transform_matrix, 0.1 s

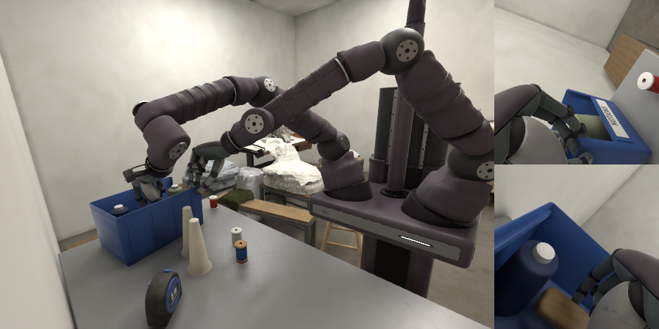R 688 -392 61, -6 -8 -100, 17 -98 7, 16, tips 15 18 139, 15 63 140, 7 36 68, -9 35 60, -23 34 54. L 574 -338 117, 54 -12 -83, -5 98 -17, 0, tips 15 -33 139, 23 -49 140, 6 -48 140, -9 -36 58, -23 -35 51. Camera 886 210 346, -66 -71 -26, -72 69 -5
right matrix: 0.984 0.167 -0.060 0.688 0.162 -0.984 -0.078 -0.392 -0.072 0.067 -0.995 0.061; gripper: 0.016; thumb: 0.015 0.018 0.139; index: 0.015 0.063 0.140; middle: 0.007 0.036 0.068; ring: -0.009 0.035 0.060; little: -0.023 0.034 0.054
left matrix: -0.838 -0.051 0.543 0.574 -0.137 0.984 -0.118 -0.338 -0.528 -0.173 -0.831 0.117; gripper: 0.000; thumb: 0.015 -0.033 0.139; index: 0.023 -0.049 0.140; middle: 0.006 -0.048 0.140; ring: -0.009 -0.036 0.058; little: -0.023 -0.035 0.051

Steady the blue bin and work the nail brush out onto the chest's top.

right matrix: 0.984 0.167 -0.060 0.688 0.162 -0.984 -0.078 -0.392 -0.072 0.067 -0.995 0.113; gripper: 0.001; thumb: 0.016 0.042 0.133; index: 0.017 0.040 0.132; middle: 0.007 0.036 0.067; ring: -0.009 0.036 0.057; little: -0.023 0.035 0.052
left matrix: -0.838 -0.050 0.544 0.573 -0.136 0.984 -0.119 -0.338 -0.529 -0.174 -0.831 0.118; thumb: 0.015 -0.040 0.137; index: 0.023 -0.046 0.139; middle: 0.006 -0.045 0.138; ring: -0.009 -0.035 0.058; little: -0.023 -0.035 0.052
